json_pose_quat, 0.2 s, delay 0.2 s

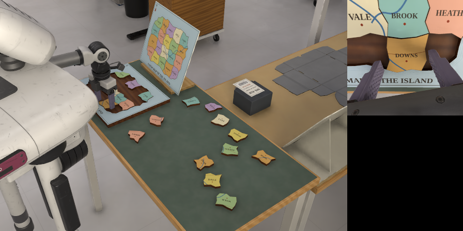R 615 281 30, 0 0 -100, -1 -100 0, 70. Base. Camera -172 -760 973, 59 51 -62, 65 -76 -1
{"arm": {"position": [0.615, 0.281, 0.030], "rotation": [0.000, -1.000, 0.006, 0.002], "gripper": 0.070}, "base": [0.000, 0.000, 0.000]}

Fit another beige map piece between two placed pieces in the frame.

{"arm": {"position": [0.615, 0.276, 0.047], "rotation": [0.001, -1.000, 0.014, 0.001]}}
